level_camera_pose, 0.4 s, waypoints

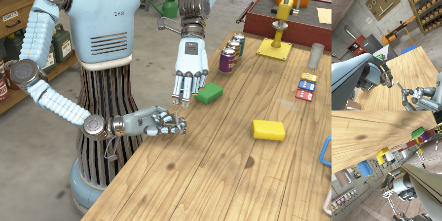R 62 644 754, 64 -37 -67, 76 16 63, 0, tips 16 83 125, 26 100 128, 6 95 125, -10 65 58, -21 63 51. L 67 528 751, 0 100 4, 6 -4 100, 5, tips 16 -78 126, 26 -98 128, 6 -100 127, -9 -64 58, -22 -63 51. Camera 806, 3 61 80, 100 -4 0
R515661439564463433576516563000t500500500i500500500m500500500r500500500l500500500 L517632438500600504506496600005t500500500i500500500m500500500r500500500l500500500

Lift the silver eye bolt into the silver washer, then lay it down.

Rt502506498i498491497m500499500l500499501 L516633437499600503506497600000t501495498i499505499m500501500r500500501l501500500
